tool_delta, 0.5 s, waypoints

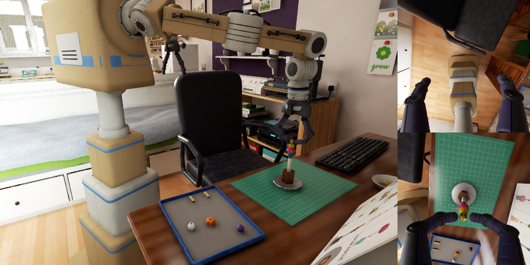R 299 294 721, 0 100 0, 63 0 -78, 19, tips 0 -18 129, 0 18 130. L -128 101 1208, 0 100 0, 75 0 -67, 126, tips 0 75 146, 0 -74 147. Base. Camera 451, -1 33 94, 100 2 0

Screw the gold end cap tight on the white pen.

R500500497499500434501t500500501i500500500 L500500500500500500500
